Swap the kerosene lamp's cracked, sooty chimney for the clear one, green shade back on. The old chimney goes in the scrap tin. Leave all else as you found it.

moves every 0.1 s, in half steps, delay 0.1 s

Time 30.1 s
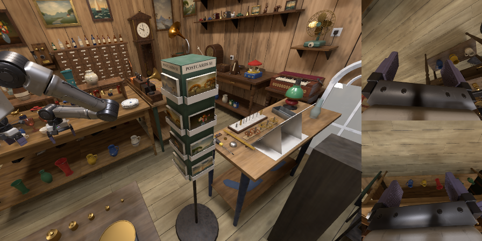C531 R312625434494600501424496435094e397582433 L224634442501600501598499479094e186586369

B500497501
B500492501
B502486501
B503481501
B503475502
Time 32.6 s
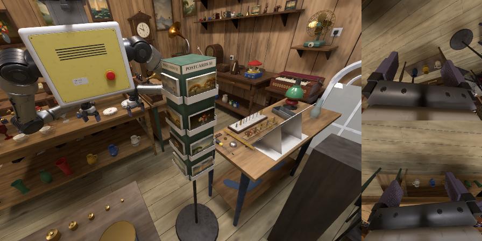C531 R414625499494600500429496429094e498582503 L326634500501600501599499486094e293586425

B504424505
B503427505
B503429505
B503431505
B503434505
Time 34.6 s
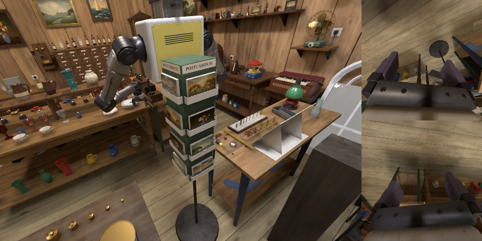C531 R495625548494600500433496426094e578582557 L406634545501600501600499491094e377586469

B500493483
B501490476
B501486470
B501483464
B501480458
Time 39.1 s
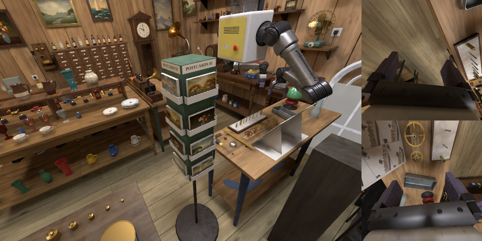C531 R682625522501600506438496578094e677582438 L693634610501600499476499403094e622586651

hold
R500510500e500510500 L500510500e500510500
R500526500e500526500 L500526500e500526500
R500540500e500540500 L500540500e500540500
R500544500e500544500 L500544500e500544500
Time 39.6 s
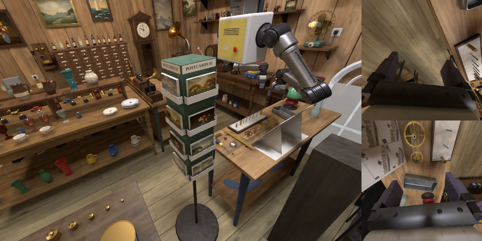C531 R682628522501600506438496578094e677585438 L693638610501600499476499403094e622588651

R500540500e500544500 L500540500e500542500
R500528500e500530500 L500528500e500530500
hold
hold
hold
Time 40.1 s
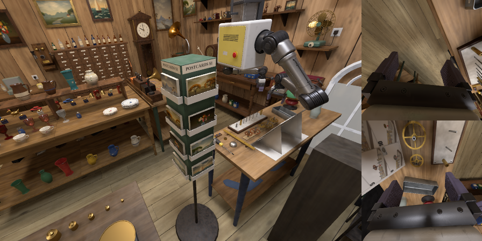C531 R682635522501600506438496578094e677593438 L693645610501600499476499403094e622597651

hold
hold
R521498511507494491500 L520496492494500490500
R546496525515486479500 L545492484488502479500
R573490538521478466500 L572488476482504466500
R590484544524474456500 L590484471480504459500
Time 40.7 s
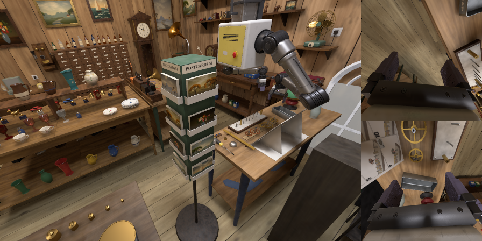C531 R686635525507599511434497575094e678592438 L697644608507600495475497403094e622597651

R602476546523468448500 L601478467477504451500
R606470545520464441500 L608474469476502445500
R604464541514462437500 L610470468477502442500
R600460536509462436500 L609468470480502439500
R594454532503464437500e528478500 L609464472483502436500
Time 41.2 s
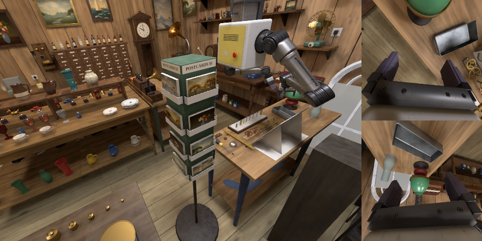C531 R712629536543583534418520554094e684589439 L722639601547585476469490405094e626599645

R587452526498464434500e527478498 L608462473485502435500
R578452523493466434500e523480498 L600464476489500438500
R570454520489466433500 L589466480490498442500
R562452516485468435500 L566472487493498454500
R555456515483468436500 L546480493495498465500
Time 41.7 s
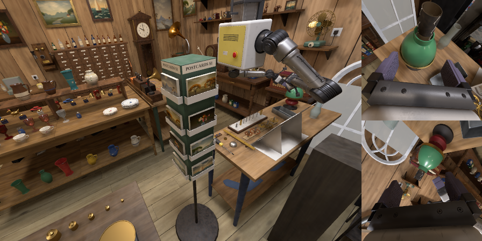C531 R733617543569551551430566527094e690584439 L748630594583546467465497406094e633602635

R547458516480470437500 L524488495497498482500
R542462514477472436500
R535466512473474436500 L500500500499500498500
R530470512471474436500
R526474511470476439500e516486502
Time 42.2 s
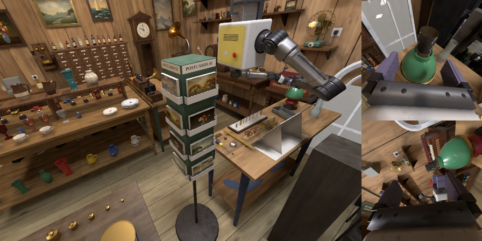C531 R745607546574521564475597497094e693581439 L754627593589531467465500406094e636602632

R523480510470476439500
R519486510467476438500
R514492509463478439500
R512498508464478441500
R509504507462478442500e513486501
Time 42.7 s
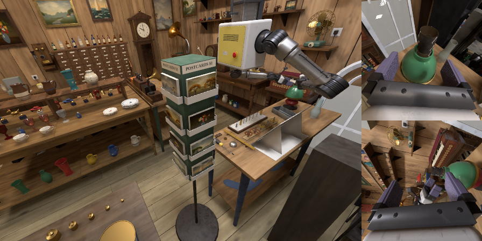C531 R751602549564502577538586467094e697578440 L754627593589531467465500406094e636602632

R507512506460478442500e516484502
R506518504460478442500e517482504
R503526503458476443500
R503530501459476445500
R501536497461476449500
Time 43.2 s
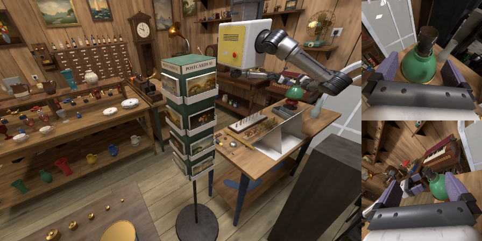C531 R752606551549502587577546456094e700574440 L754627593589531467465500406094e636601632

R502538495463478454500
R502532495469482465500
R501524497477486475500
R499514498489492487500
hold
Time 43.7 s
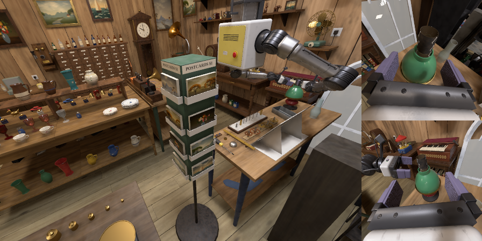C531 R753614550536513593593502464094e706568442 L755627593589531467465500406094e636601632

R500500500500500500500
hold
L504500499500500500482
L520506490
L540514480
L557522471
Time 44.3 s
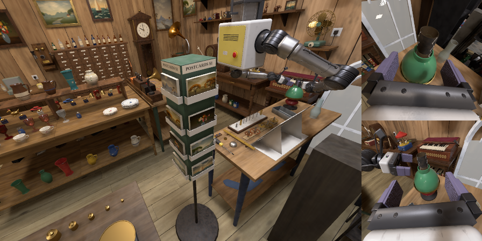C531 R753615550535514593594500465094e706568443 L756627592589531467465500406093e637601631

L565524468
L558522473
L544516481
L524510491
hold
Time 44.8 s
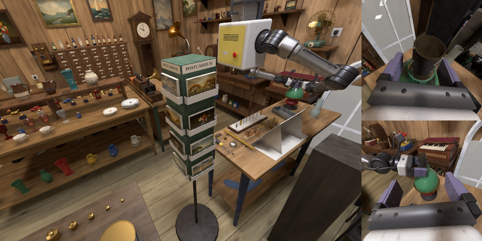C531 R753614549535514593594500465094e706568443 L770633585589531467465500406076e654592623

hold
hold
L500500500502500499472
hold
L500500500500500500500
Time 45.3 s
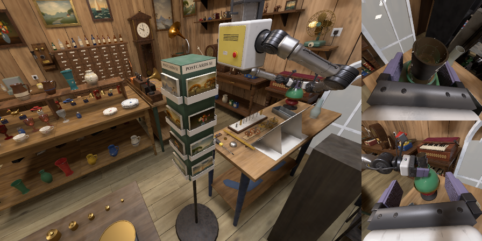C531 R753614550535514593594500465094e706568443 L771633585589531467465500406076e656591622

L500500500
hold
hold
hold
hold
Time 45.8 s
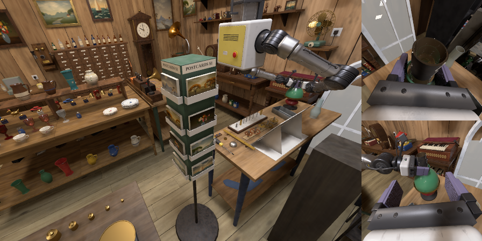C531 R753614550535514593594500465094e706568443 L771633585589531467465500406058e656591622

L500498500
L500484500
L500464500
L502440499
L500424500
